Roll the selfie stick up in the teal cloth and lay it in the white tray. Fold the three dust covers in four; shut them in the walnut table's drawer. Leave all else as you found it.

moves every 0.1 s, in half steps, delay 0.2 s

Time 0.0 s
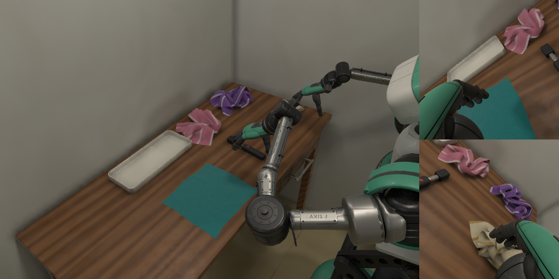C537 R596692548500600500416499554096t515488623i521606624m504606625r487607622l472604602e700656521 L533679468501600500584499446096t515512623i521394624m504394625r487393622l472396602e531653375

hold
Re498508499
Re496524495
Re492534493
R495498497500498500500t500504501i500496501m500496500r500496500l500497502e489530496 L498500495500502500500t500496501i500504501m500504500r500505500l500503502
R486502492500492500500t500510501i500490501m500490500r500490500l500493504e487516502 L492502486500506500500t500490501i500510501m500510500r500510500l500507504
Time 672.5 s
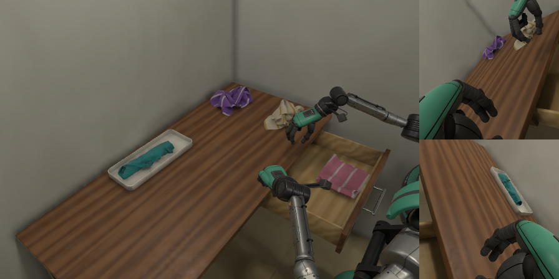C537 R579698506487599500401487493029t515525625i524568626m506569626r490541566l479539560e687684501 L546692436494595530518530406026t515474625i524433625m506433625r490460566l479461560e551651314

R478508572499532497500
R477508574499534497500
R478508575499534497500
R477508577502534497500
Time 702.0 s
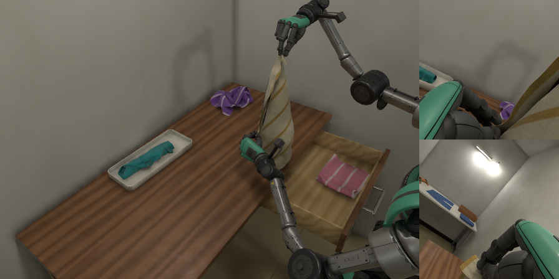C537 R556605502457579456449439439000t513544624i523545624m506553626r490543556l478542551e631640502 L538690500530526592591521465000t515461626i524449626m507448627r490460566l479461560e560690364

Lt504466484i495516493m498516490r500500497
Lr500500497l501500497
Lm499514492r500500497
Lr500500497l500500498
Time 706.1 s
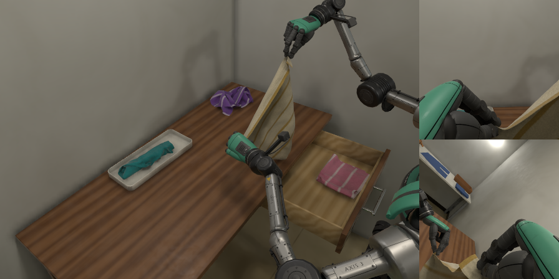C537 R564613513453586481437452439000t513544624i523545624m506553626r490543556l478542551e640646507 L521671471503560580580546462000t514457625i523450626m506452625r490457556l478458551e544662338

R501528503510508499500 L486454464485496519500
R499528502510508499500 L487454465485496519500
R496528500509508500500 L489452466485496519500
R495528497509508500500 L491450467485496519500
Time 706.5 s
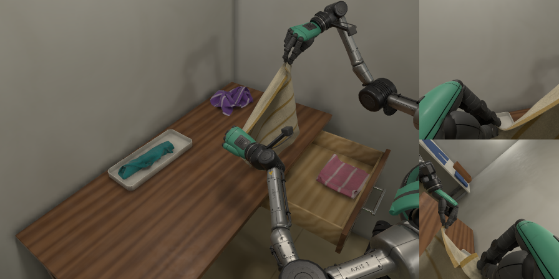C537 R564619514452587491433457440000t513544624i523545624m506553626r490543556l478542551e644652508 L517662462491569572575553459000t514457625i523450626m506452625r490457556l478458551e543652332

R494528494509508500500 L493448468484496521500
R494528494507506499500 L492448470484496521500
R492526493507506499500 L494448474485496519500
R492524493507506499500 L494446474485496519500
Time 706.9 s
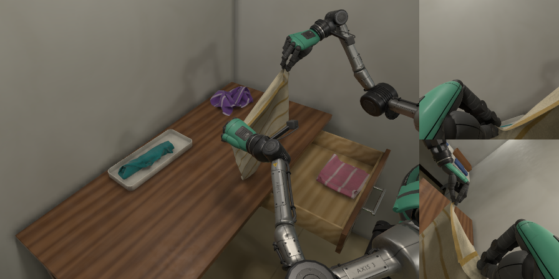C537 R563625514452588500429461441000t513544624i523545624m506553626r490543556l478542551e646657508 L514652454478574563568558455000t514457625i523450626m506452625r490457556l478458551e543645328

R494520494507506499500 L496446475484496521500e501468494
R496516495 L499446477484496521500
R497512496503502499500 L500452479486496517500
R497506498503502499500 L500462484489498515500
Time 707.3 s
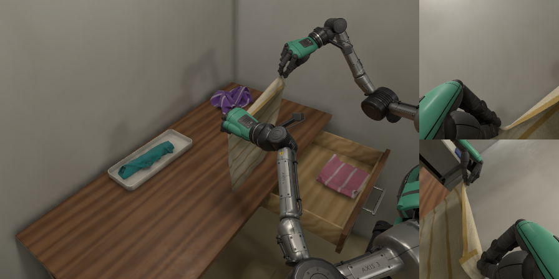C537 R561631513452588507426464442000t513544624i523546624m506553626r490543556l478542551e648661508 L512640448465577554560562450000t514457625i523450626m506452625r490457556l478458551e544639327

R498502499502502501500 L499476490492498509500
L498486495497498505500
R502500501
L500498500499500502500
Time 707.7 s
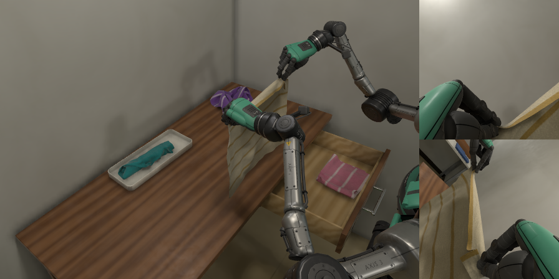C537 R560633513453588509426465443000t513545624i523546624m506553627r490543556l478542551e648662508 L511632445456577547554564445000t514457625i523450626m506452625r490457556l478458551e544636327

hold
hold
hold
hold
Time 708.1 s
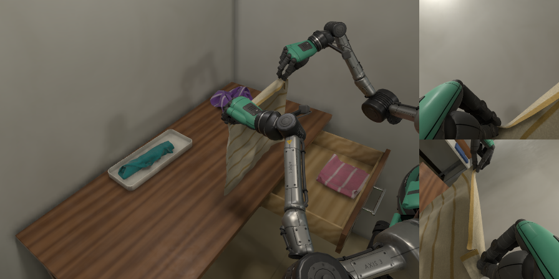C537 R560633513452587509426465443000t513545624i523546624m506553627r490543556l478542551e648662508 L511631445455576546553564445000t514457625i523450626m506452625r490457556l478458551e544636327

hold
hold
hold
hold
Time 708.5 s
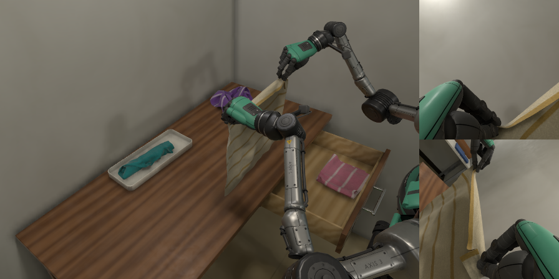C537 R560633513452588509426465443000t513545624i523546624m506553627r490543556l478542551e648662508 L511631445455576546553564445000t514457625i523450626m506452625r490457556l478458551e544636327

hold
hold
hold
hold
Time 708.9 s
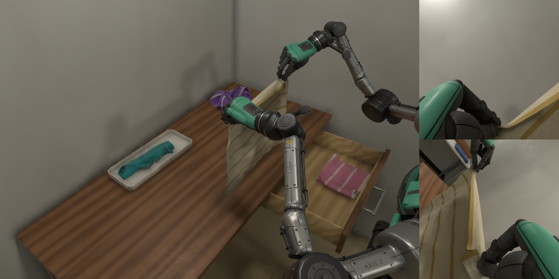C537 R560633513452588509426465443000t513545624i523546624m506553627r490543556l478542551e648662508 L511631445455576546553564445000t514457625i523450626m506452625r490457556l478458551e544636327

hold
hold
hold
hold
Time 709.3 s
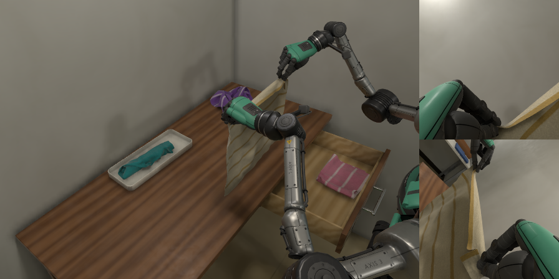C537 R560633513452588509426465443000t513545624i523546624m506553627r490543556l478542551e648662508 L511631445455576546553564445000t514457625i523450626m506452625r490457556l478458551e544636327

hold
hold
hold
hold
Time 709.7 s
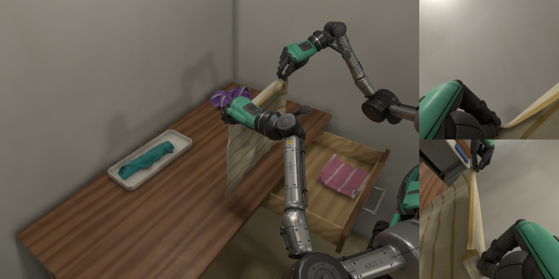C537 R560633513452588509426465443000t513545624i523546624m506553627r490543556l478542551e648662508 L511631445455576546553564445000t514457625i523450626m506452625r490457556l478458551e544636327

hold
hold
hold
hold
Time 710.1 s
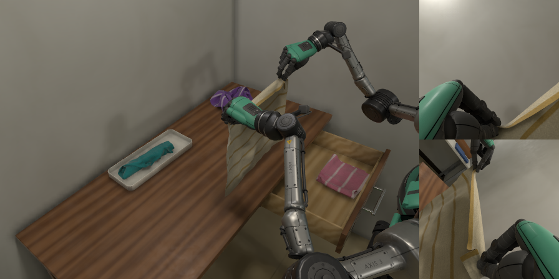C537 R560633513452588509426465443000t513545624i523546624m506553627r490543556l478542551e648662508 L511631445455576546553564445000t514457625i523450626m506452625r490457556l478458551e544636327

hold
B500501500
B500508501
B500520503
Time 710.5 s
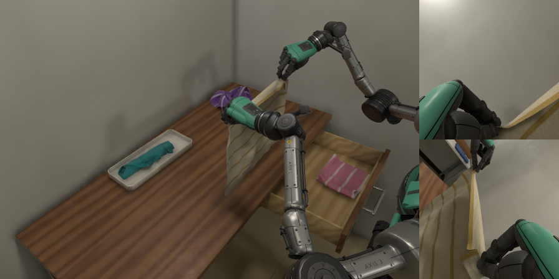C537 R560633513452588509426465443000t513545624i523546624m506553627r490543556l478542551e648662508 L511631445455576546553564445000t514457625i523450626m506452625r490457556l478458551e544636327

Lt504470486 B500533504
B500543506
B500550507
B499553507
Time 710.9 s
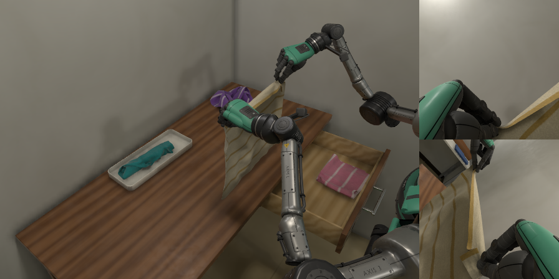C537 R556633507452587508426465443000t513545624i523546624m506553627r490543556l478542551e643662501 L507631439454577545554564445000t514457625i523449626m506452625r490457556l478458551e539636320

B499551507
B500547506
B500539505
B500529504
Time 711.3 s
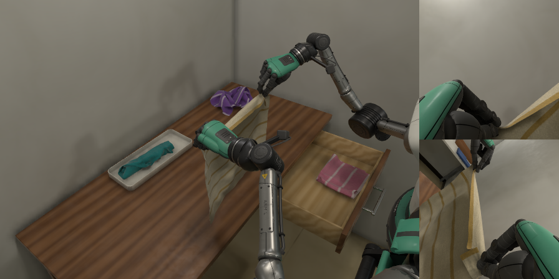C537 R539633485452588507427465441000t513545624i523546624m506553627r490543556l478542551e628662483 L492631416454576545555564447000t514458625i523449626m506452625r490457556l478458551e528636299

B500516503
hold
hold
hold
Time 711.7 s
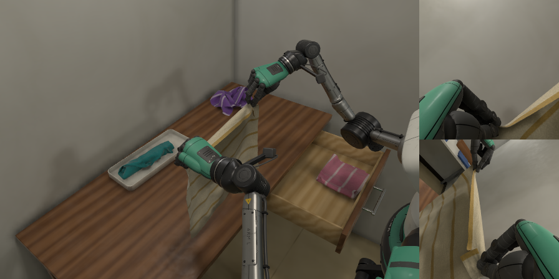C537 R530633472452588507428466440000t513545624i523546624m506553627r490543556l478542551e619662472 L484632402453576545556565448000t514458625i523449626m506453625r490457556l478458551e522636287

hold
hold
hold
hold
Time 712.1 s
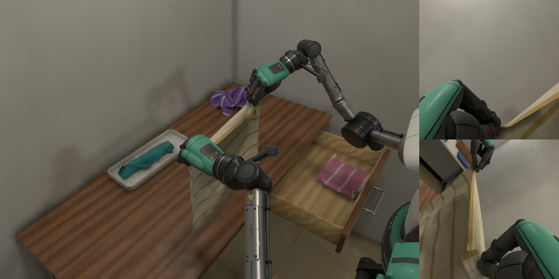C537 R531633474452587507428465440000t513545624i523546624m506553627r490543556l478542551e619662472 L485631404453577544556564447000t514458625i523449626m506453625r490457556l478458551e522636287

hold
hold
hold
hold
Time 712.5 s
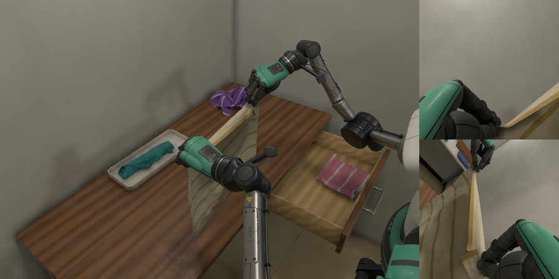C537 R531633473452588507428465440000t513545624i523546624m506553627r490543556l478542551e619662472 L485631403453576544556564447000t514458625i523449626m506453625r490457556l478458551e522636287

hold
hold
hold
hold
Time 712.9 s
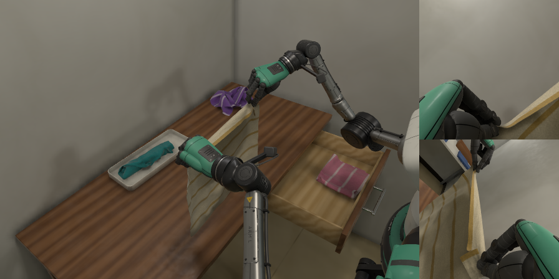C537 R531633473452588507428465440000t513545624i523546624m506553627r490543556l478542551e619662472 L484631403453576544556564448000t515457625i523448626m505453625r490457556l478458551e522636287

hold
hold
hold
hold
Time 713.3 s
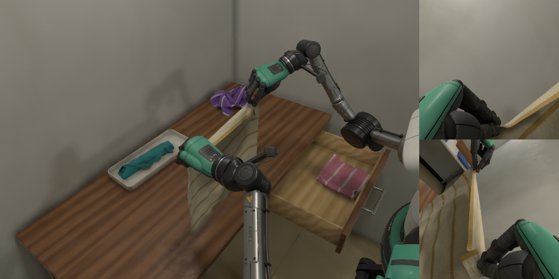C537 R531633473452588507428465440000t513545624i523546624m506553627r490543556l478542551e619662472 L484631403453576544556564448000t515457625i523449626m505453624r490457556l478458551e522636287

hold
hold
R501500498 L503500499
R507506495501502503500 L507506495
R515516490500506504500 L512512491
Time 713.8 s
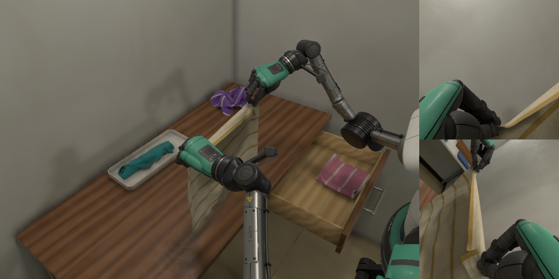C537 R531633473452588507428465440000t513545624i523546624m506553627r490543556l478542551e619662472 L484631403453576544556564448000t515457625i523449626m505453624r490457556l478458551e522636287

R523524483500508509500 L520520486
R528530479500510512500 L522526485
R529536477499512513500 L515530490498502499500
R526538478499512513500 L503534499
